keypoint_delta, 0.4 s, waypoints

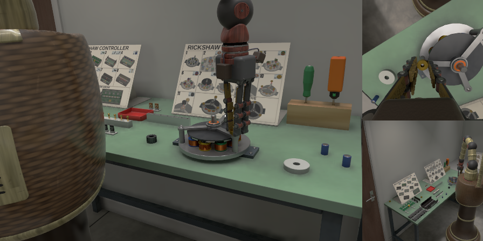R 125 265 721, 1 100 0, -57 0 82, 26. Base. Camera 361, -2 32 95, 100 5 0

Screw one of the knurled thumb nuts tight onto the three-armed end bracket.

R499501500509499487491499512 B500500500
